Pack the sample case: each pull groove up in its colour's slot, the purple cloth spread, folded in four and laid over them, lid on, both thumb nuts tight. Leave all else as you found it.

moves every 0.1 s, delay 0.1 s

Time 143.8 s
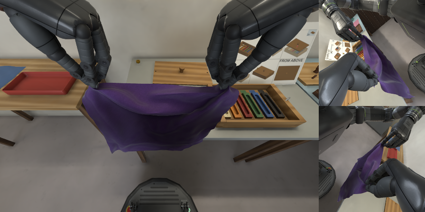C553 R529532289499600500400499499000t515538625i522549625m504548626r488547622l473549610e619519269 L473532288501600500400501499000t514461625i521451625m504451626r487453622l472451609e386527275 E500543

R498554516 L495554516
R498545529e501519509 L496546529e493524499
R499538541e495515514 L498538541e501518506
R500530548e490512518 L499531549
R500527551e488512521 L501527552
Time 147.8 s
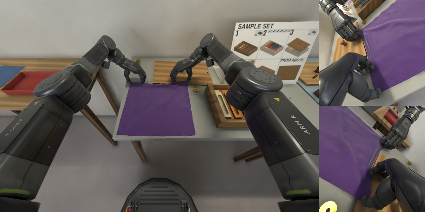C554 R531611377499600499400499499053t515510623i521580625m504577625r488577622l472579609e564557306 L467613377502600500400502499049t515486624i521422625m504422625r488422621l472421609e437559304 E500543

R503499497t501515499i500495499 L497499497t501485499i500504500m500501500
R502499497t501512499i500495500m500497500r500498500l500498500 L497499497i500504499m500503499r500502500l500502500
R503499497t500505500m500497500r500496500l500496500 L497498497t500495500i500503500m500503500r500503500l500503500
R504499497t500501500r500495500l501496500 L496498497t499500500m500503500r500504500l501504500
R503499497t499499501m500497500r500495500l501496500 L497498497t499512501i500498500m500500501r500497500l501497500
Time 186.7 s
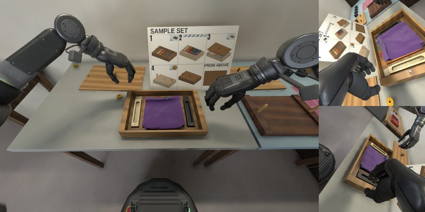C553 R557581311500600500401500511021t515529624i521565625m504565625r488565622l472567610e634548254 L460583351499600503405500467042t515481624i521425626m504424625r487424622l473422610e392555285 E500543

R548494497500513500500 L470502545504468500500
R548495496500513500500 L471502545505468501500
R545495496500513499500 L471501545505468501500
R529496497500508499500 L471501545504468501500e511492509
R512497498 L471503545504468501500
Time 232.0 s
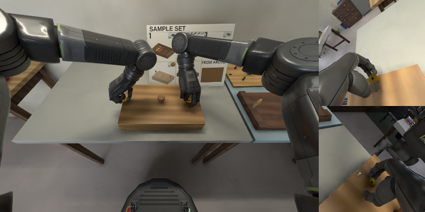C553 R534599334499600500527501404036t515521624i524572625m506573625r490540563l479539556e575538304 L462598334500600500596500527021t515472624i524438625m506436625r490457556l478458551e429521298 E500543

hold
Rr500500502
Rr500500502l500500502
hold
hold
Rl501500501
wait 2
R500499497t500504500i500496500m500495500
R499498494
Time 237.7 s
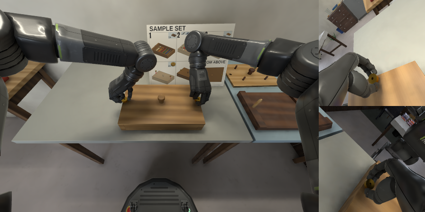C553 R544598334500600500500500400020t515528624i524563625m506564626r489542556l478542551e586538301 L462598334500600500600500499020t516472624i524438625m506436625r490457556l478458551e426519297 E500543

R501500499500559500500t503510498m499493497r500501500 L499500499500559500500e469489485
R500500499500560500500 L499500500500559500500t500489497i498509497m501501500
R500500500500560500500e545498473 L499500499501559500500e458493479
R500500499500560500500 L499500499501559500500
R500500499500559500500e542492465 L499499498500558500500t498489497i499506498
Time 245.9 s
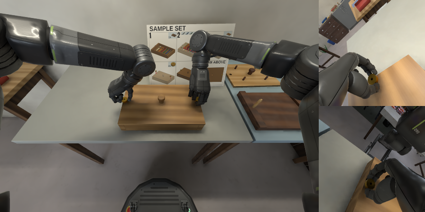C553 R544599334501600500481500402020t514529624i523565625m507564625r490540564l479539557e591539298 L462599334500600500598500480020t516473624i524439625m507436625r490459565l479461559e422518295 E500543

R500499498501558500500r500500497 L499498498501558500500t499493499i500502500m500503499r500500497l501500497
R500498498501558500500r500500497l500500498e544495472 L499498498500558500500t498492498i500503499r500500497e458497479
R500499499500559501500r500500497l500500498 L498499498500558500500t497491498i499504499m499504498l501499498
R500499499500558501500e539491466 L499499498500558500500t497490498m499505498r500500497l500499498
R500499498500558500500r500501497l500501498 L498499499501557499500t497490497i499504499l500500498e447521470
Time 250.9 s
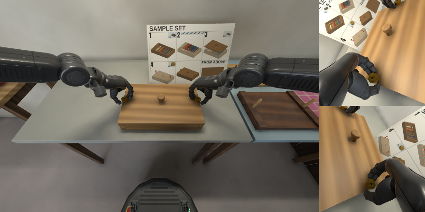C553 R544598334500600500424500565032t515523625i523570626m506570626r490540566l479539559e622532272 L462599334500600499435499424032t515477624i524430625m506430625r490460566l478461560e394511273 E500543

R500499499500467500500e500533509 L500499499500468500500e495516506
R500499499500463500500 L499499501501462500500e492526511
R500500500500458500500 L499499501501457500500e500531519
R499499500500450500500 L500498500501450500500e513526527
R499499499500444500500 L500499499500444500500
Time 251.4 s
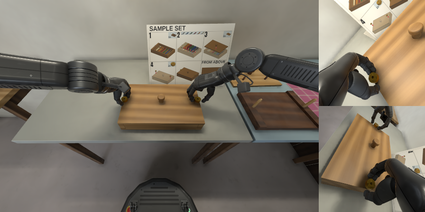C553 R544598334500600499402501518032t515523625i523570626m506570626r490540566l479539559e620542277 L462599334500600500482500402032t515477624i524430625m506430625r490460566l478461560e392519277 E500543

R500499499500441501500 L501499499500441500500e546497534
R500499499500441500500 L501499499500441500500
R500499499500442500500 L500499498499442501500
R499499499501442499500e454499530 L500500498499442501500e548499523
R499499499501441499500 L500500498499441501500
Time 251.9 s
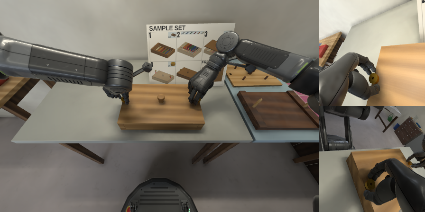C553 R544598334499600500438499422032t515523625i523570626m506570626r490540566l479539559e599547295 L462598334501600501578500437032t515477624i524430625m506430625r490460566l478461560e414521293 E500543

R500498499501442499500e456482521 L500499499500441500500e537505516
R500499499500441499500e459474515 L500499498499441500500e533505512
R500498500501451498500e467470509 L500498498499451500500e527500507
R500499499501472498500 L500499498500473500500
L500499499500491500500
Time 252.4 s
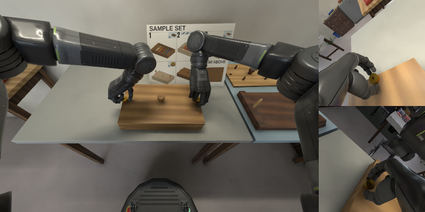C553 R544599334499600499518500402032t515523625i523570626m506570626r490540566l479539559e584539301 L462598333500600500598500519032t515477624i524430625m506430625r490460566l478461560e427522298 E500543

hold
hold
R500499500500500500500
hold
Rt500506500i500494500m500494500 L500499499500501500500t500495500i500504500m500505500
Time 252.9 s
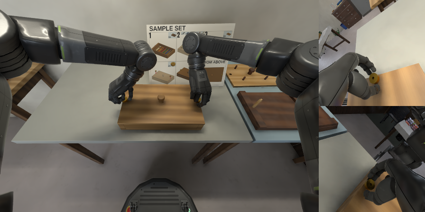C553 R544598334500600500527500404032t515523625i523570626m506570626r490540566l479539559e583537301 L462599333500600500596500526032t515477624i524430625m506430625r490460566l478461560e428522298 E500543

R500499499500502500500 L500498499500502500500
R500499499500504500500t500505500i500493500m500494500 L500498499500504500500t500495500i500504500m500506500
R500499499500505500500t500500499i500493500m500494500 L500499499501505500500t500495500i500504500m500505500
R500499499500505500500t500502499i500498499m500498499 L499499499501505500500t500501500m500505500
R500499499500504500500t501507498i500497498m500497498r500500499 L499499499500504500500m500501500
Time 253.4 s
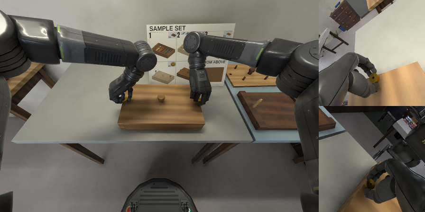C553 R544598334500600500522500402022t515526624i524563626m506564627r490540566l479539559e583538301 L462598333500600500598500521022t515473625i524435625m506437626r490460566l478461560e428522298 E500543

R500499499501513500500t501512497i499496498m500496497r500500497l500500498e504499499 L499499500500513500500t500494499i500501500m500502499
R500499499501533500500t501513497i499495498m500494497 L500500500500532500500t501489498i499502499m500504498r500500498l501500498
R500498499500549500500r500500497l501500497e526502490 L500499499500549499500t501487497i499504499m500506498r500500497e480487490
R500499499500556500500r500500497 L500499499500556500500i499505499m500505498r500500497l501500497
R500498499500557500500t502511498i499495499l501501498e539499480 L500499499500558500500r500500497
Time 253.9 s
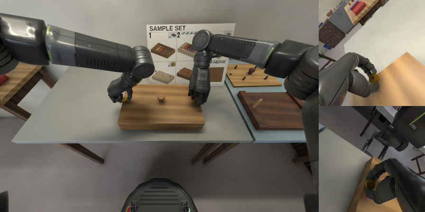C553 R544598334500600500474500404020t514529624i524563625m507565625r490540562l479540556e592538298 L462598333500600500596500473020t515471624i523435625m506438626r490460564l479461558e421517294 E500543

R500498499500559500500r500500497l500500498 L500499499500558500500m500506497r500500497l501500498
R500498499500558500500e542494470 L500499499500557499500r500500497l500500498e455498476
R500499499500558501500m499493498r500501497l500500498 L500499499500557499500
R500499499501558501500e537487465 L500498498500558500500t500490497i499506498r500499497l500500498
R500499499501558500500 L500499498500558500500e450523471
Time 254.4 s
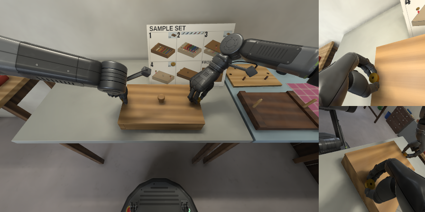C553 R544599334501600499405500470020t515529624i524563625m506564625r490540558l479540553e613535283 L462599334500600499530499405020t515471624i523435626m506438625r490460560l479461554e399518283 E500543

R500498499501554500500t502511497r500501499l500501498 L500499499501554499500r500499498l500499498
R500499499501547501500 L500499499500547499500
R500499499501541501500 L500499498500541499500
R500499499500536500500i499494498r499501499l500501499e492462490 L501499498500536500500r500499499l500499499e491503491
R500499499500531500500 L500498499500530499500
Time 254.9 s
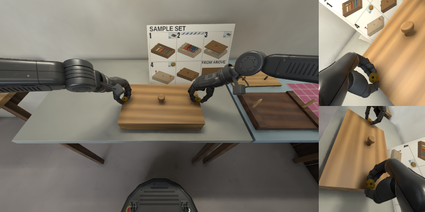C553 R544599334500600500413500550020t516529624i524563625m506564625r490541557l478541551e618522273 L462599334500600500449500414020t515471624i523435625m506437625r490459557l478460552e386525273 E500543

R500499499500527500500e478461499 L500498499499526499500e492516500
R500499498500526500500e483473500 L500498499499525499500r499499499l500499499
R500499498500526500500e490487501 L500498498499526499500e495524503
R500499498500529500500e501507504 L501498498500529500500
R500499498500535500500e507521508 L501498498499534500500
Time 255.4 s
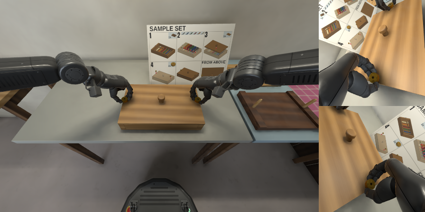C553 R544598334500600500445500583020t515529624i524563625m506564626r490542556l478542551e612512272 L462599334500600500416500446020t515471624i523435625m506437625r490458556l478458551e383533273 E500543

R501499499500540500500e506529514 L501498498499539500500
R501499499500546500500e498531522 L500499498499545500500
R501498499500553499500 L500498498500552500500
R500499499500557499500 L500498498500557500500
R500498499500559499500 L500498498500559500500e540510535
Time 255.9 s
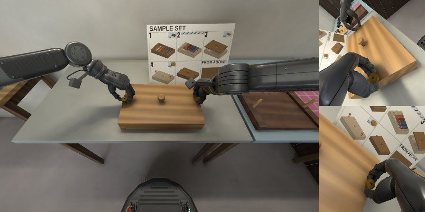C553 R544599334500600500517501599020t516529624i524563625m506564626r490542556l478542551e606521283 L462599334500600500401500517020t514471624i523435625m506437625r490458556l478458551e392542284 E500543

R500498499500559500500 L500498498500559500500
R500498499500559500500 L500498498500559500500e548502531
R500499499500558499500e456500523 L500498498500558501500
R500498499500558499500 L499498498500558501500
R500498499500558500500e467507516 L499498498500558501500e542490517
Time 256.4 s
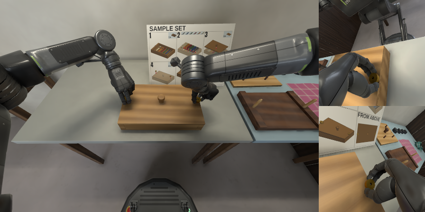C553 R544599334499600500588500548020t516529624i524563625m506564625r490542556l478542551e589521294 L463599334501600500452500588020t514471624i523436625m506438625r490458556l478458551e409544296 E500543

R500498498500556500500e471504511 L499498498500556501500e537479511
R500498498500540500500e478498506 L499497499500540501500e528476506
hold
R500498499500504500500 L499498499500504500500
hold
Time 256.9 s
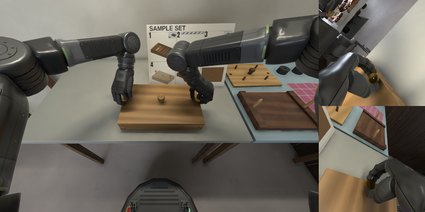C553 R544599334500600500597500475020t516529624i524563625m506564625r490542556l478542551e577521298 L462599333500600500525501597020t514472624i523436625m506438625r490458556l478458551e423537301 E500543

hold
R500498499500498500500t500507498i499497499m500497498r500501500 L499498499501497500500t500494499i500503499m500503499
R500498499500493500500t500501500i500499500m500499500r500501500 L499498499501492500500t500499500i500501500m500501500
R500498499500475500500t500499500i500501500m500501500r500499500 L499498499500474500500t500501500i500499500m500499500
R500498499500456500500t500499500i500502500m500502500r500499500e515488491 L499499499500455500500t500501500i500498500m500499500e478506494
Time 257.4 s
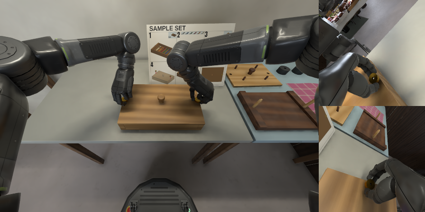C553 R544598334500600500598500481022t516527625i524564625m506564626r490543556l478542551e578521298 L462598333500600500520500598022t514473624i523436625m506437626r490458556l478458551e422537301 E500543

R500499499500444500500t499498500i500502500m500502500 L499499499500444500500t501502500i500497500m500498500
R500499498500441500500t499498500i500503500m500503500e530489483 L500499499500441500500i500497500m500498499e461501483
R500499498500442500500t499496500i500504500m500505500r500499502l500499502 L501499499500440499500t501503500i500497500m500497499
R500498499500442501500t500498500i500504500r500499504l500499503e542496477 L501499499500439499500e454496474
R500499499500442501500t500499500l501498506 L500498499500440499500t500501500m500497500r500500501l500500501
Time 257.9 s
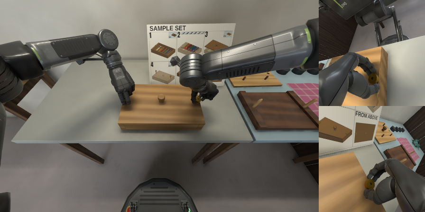C553 R544598334500600500579500561029t516524625i524567625m506568625r490541557l478541551e590516292 L462599334499600500441499581028t514475624i523432625m506433625r490458556l478458551e408538295 E500543

R500499499500442501500r500499506l501499504e554518471 L501497499501440499500i500499500m500497500r500500503l501502503e458489466
R501500499501442501500m501500500l500500502 L501498499501440499500r500501504l501503504
R502499499501443501500r500500504l500500502 L501498499501441499500r500502507l500501503e471480468
R501499499501450501500r500500502 L501498499500448498500l500500502
R500499500500456501500r500500502 L501498499500455498500r500499503l501500502e494470481
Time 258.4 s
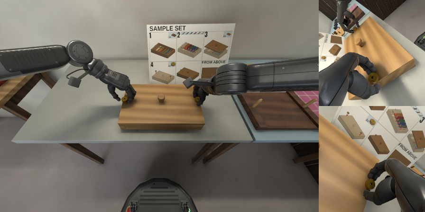C553 R544598334501600499482501598032t515523625i524570625m507571625r490540565l478540557e616524275 L462599334498600500401498484032t515477624i523430625m506430625r490459562l478460555e387529277 E500543

R500499500500461501500l501500501 L501498499501461499500r500500502l501500502
R501498501500467501500l501500501 L501498499501467500500r500500502e517455493
R501498500500473501500e508512496 L501498499501472499500l500500502
R501499500500476501500l500499501e507520500 L500498499500475499500e521467498
R500499500501477501500e507525501 L500499498500477500500e513483500
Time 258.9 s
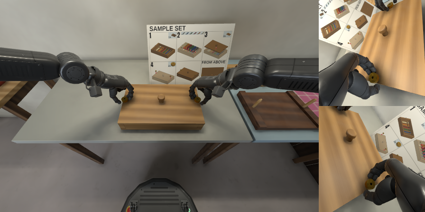C553 R544598334500600499434501575032t515523625i524570625m507570625r490540566l479540559e620527272 L462599334500600500424500434032t515477624i523430625m506430625r490459565l478460557e392513273 E500543

R500499500501475500500e505527503 L500500498499476500500l500500501e504498502
R499498499500471500500e502531507 L500499499500471500500e495511504
R500500499500465500500e498536512 L500499500500464500500e490524509
R500500499500461500500 L500498501501460500500l501501501e494530515
R500499499500453500500e483523524 L500498501501453500500e505530524
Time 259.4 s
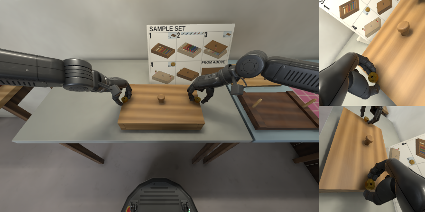C553 R544599335500600500405500531032t515523625i524570625m507570625r490540566l478539559e621543276 L462599334500600499468499405032t515477624i523430625m506430625r490459566l478460559e393516276 E500543

R500498499500446500500 L500499499500446500500
R500500499500442500500 L500500499500442500500
R500499500501441500500e459504537 L501498499500441501500
R499499499500441500500e455497535 L501499499500441501500
R499498499500441499500e452493532 L500499498500441500500e548500524
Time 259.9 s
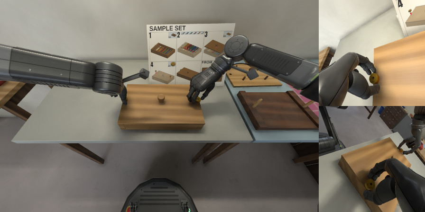C553 R544598334499600500418500443032t515523625i524570625m507570625r490540566l478539559e605548291 L462598334501600500557500418032t515477624i523430625m506430625r490459566l479461560e409520290 E500543

R499499499501441499500 L499500498499441500500e545500520
R499499500501440499500e455488523 L500499498499441500500
R500499500501441499500e457474518 L501500498499441500500
R501498500501445498500t499500500e462466512 L501499499499445500500e530505510
R501498499501464498500 L500498499500464500500
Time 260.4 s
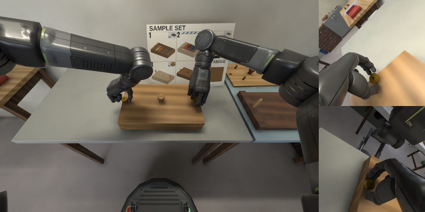C553 R543599334498600500495500400032t516523625i524570625m507570625r490540566l478539559e588543300 L462598333500600501600500495032t515477624i523430625m506430625r490459566l479461560e424521297 E500543

R501499499500484498500 L500498499
L500499499500497500500
hold
R500499499
hold
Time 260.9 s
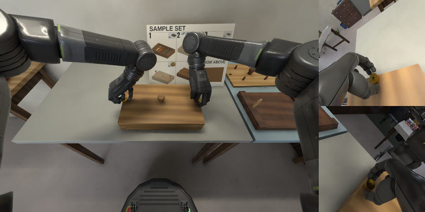C553 R544599334500600500527500404032t515523625i524570625m507570625r490540566l478539559e583538302 L462598334500600500596500527032t515477624i523430625m506430625r490459566l479461560e429522298 E500543

Rt500506500i500495500m500495500 L500499498500502500500t500495500i500504500m500504500
R500499499500502500500 L500499499500503500500
R500499499500504500500t500505500i500495500m500494500 L500499499500504500500t500495500i500504500m500504500
R500499499500505500500t500500499i500495500m500494500 L499499499500504500500t501500500i500504500m500504500e500498499
R500499499501505500500i500495500m500494500 L499499499500504500500i500504500m500504500e501497499
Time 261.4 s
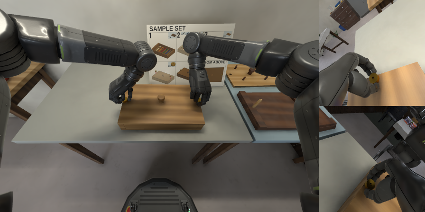C553 R544598334500600500522500403023t514527625i524564626m507564626r490540566l478539559e583538301 L462598333500600500598500522024t515473625i523435625m506435625r490459566l479461560e429521298 E500543

R500499499501504500500t501504499i499499499m500499499 L499499499500504500500i500499500m500504500
R500499499500515500500t501510498i499499499m499498498r500501498l501501499 L500499499500516500500m500505500
R500499500500535500500t502514497i499496498m499495497r500500497l501500497e515503495 L500499499500535500500t500495499i500503499m500501499l500500499
R500499499500551500500i499495499r500500497l501500497 L500499499500551500500t500490498i500506499m500502499r500500497l500500498
R500498498501557500500r500500497l501500497e536500484 L500498499501556500500t500488497m500502498l501500497e473487486
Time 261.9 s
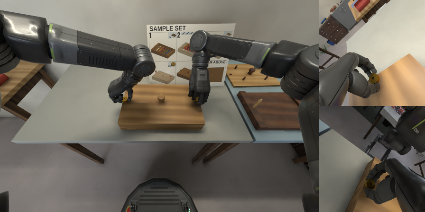C553 R544598334501600500481500402020t514529624i524564625m506564625r490540564l479539557e589539299 L462599333500600500598500480021t516473624i524436625m506437625r490459565l479461559e424518295 E500543

R500499498500558500500r500500497 L500498499501557500500i499505499m500503499r500500497
R500498499500558501500r500500497l500500498e542497474 L500498499500557500500t500489497i499506498m500504498r500500497l501499497e461495480
R500499499500559501500i499494498r500500497l500500498 L499499499500558500500e456499477
R500498498501558500500 L500498499500557499500r500500497l500500498e448513475
R500499498501558500500r500501497l500501498 L500498499500557499500r500499497l500500498
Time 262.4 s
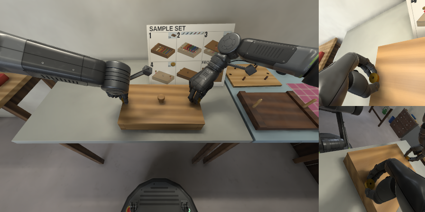C553 R544599334501600500412501453020t514529624i523564625m506563625r490540560l479539554e606538290 L462599334500600500546500411020t516471624i524436625m506437625r490459561l479460555e409515288 E500543

R500499499501558501500e531485466 L500499499500558499500
R500498499501554501500 L500498499501553500500r500499497l500499498
R500498498501547501500r500501499l500501499 L500498498500547499500
R500498499500540501500e502472485 L500499499500540499500
R500499499500536501500 L500499499500536499500t500491498i499507498r500499499l500499499
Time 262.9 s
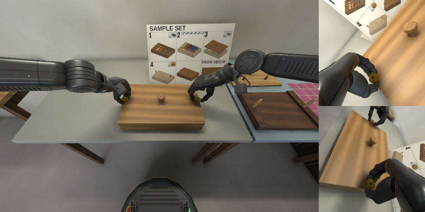C553 R544599334501600500408501539020t514529624i523564625m506563625r490541557l478541552e619529275 L462599334500600500460500408020t515471624i524435625m506436625r490458557l478460552e389522275 E500543

R500498498500532500500r499501499l500501499e488465495 L500498499500531500500
R500498498500530500500e488473498 L500498499500529500500e492521498
R500499498500528500500e493487500 L501498499499527499500e490532502
R499499498500529500500e499503503 L500498499499529499500t501493498i499506499m500504499r499499499e491539504
R500499499500534500500e503517507 L500498498500534500500t501494499i499505499m500503499e498539509
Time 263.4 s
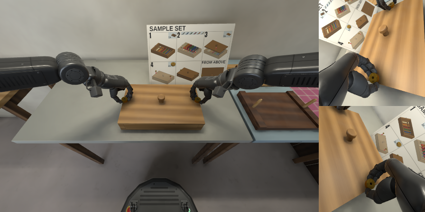C553 R544599334500600499444501583020t514529624i523564625m506564625r490542556l478542551e616517272 L462599334500600499417500445020t515471624i524436625m506437625r490457556l478459551e383534273 E500543

R500499499500539500500e502526513 L500498498500539500500e503541513
R500499499500545500500e494526521 L500499498500544500500
R500498499500551499500 L500499498500551500500t501493498
R500498499500557499500 L500499498500556500500
R500499499500559499500 L500499498500558500500
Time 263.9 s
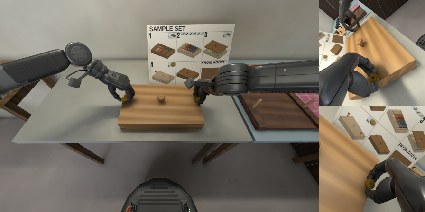C553 R544599334499600499519501598020t514529624i524564625m506564625r490542556l478542551e610524282 L462599334500600500402500520021t515472624i524436625m506436625r489457556l478459551e390547283 E500543

R500498499500559499500e452495534 L500498498500558500500
R500498499500559499500 L500498498500559500500e547497533
R500498499500558499500e453496525 L500498498500558501500
R501498499499559499500 L500498499500559501500t502491498i499505499m500503499
R501498499499558499500e463503517 L500499498500558501500t502490498i499506499m500504499e544484518
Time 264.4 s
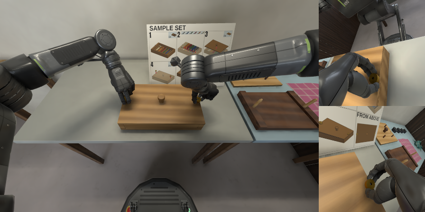C553 R544598334499600501588500547020t513529624i523563625m506563625r490542556l478542551e592522293 L463598333500600500454500589021t515472624i524436625m506437625r489457556l478459551e407547295 E500543

R500499498499559500500e465501513 L500499498500558501500t501491498m500503499e541469513
R500498498499549500500e471496508 L499498499500547501500t500489497i500506498e531469507
R500498498499529500500t508512498i499496499r500501500 L499498499500527501500t500492498i500504498m500501499
hold
hold
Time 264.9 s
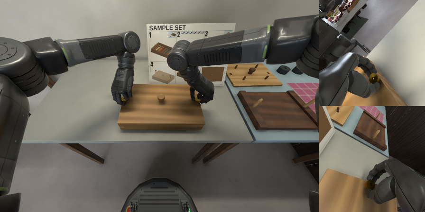C553 R544598334500600501597500475020t512528624i524562625m506564625r490542556l478542551e578521298 L462598333500600500525500597021t516472624i524436625m506437625r489457556l478459551e423537301 E500543

Lt500491498i499505499m500502499
Rt504509498i499497499m500495498 Lt500493498i499504499
R500499498500499500500t501503499i500499499m500498499 L499498499500498500500t500497500i500502500m500501500
R500499498500495500500t500499500i500501500m500501500 L499498499500495500500t500501500i500499500m500499500
R500499499500477500500t500499500 L499498499500477500500t500501500i500499500
R500499499500457500500t500499500i500502500m500502500e514489491 L500499499501457500500t501502500i500498500m500498500e479504493
